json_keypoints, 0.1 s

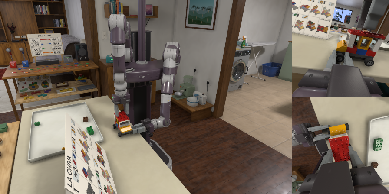R 267 -303 121, 0 0 -100, -3 -100 0, 52. L 326 -259 22, -1 -100 1, -100 1 -1, 27. Base. Camera 1192 -638 662, -80 43 -41, 47 88 1
{"right": {"points": [266.8, -303.0, 241.4, 267.8, -266.6, 121.5, 265.9, -339.1, 121.4]}, "left": {"points": [327.7, -139.1, 21.4, 302.7, -258.8, 22.1, 349.4, -259.4, 22.5]}, "base": [0.0, 0.0, 0.000]}

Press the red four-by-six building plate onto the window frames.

{"right": {"points": [284.6, -303.5, 240.2, 285.3, -274.7, 120.3, 283.9, -331.7, 120.1]}, "left": {"points": [327.7, -139.1, 21.0, 316.0, -259.0, 21.5, 336.0, -259.2, 21.7]}}
